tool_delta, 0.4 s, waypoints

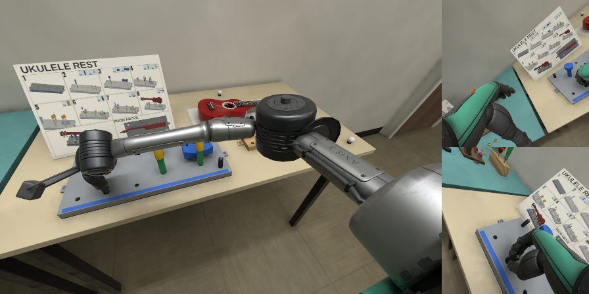R -303 422 281, -3 100 1, -76 -3 65, 7, tips 15 34 124, 23 57 125, 6 57 125, -10 43 56, -22 42 51. L -527 148 139, 1 100 0, 34 0 -94, 96, tips 15 12 123, 21 -106 124, 4 -106 125, -13 -107 122, -28 -104 102. Base. Head -20 36. Camera 473, 3 68 73, 100 -4 0

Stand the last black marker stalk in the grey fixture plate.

R500500490500500500505t500497500i500503500m500503500r500500500l501500501 L500499500500499500500 E503501
